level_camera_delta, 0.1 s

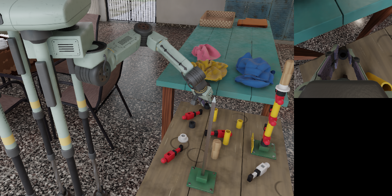R 305 662 1030, 41 82 40, 70 0 -71, 26. Base. Camera 697, -1 52 85, 100 2 0

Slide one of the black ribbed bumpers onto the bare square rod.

R499475494500502500474 B500500500
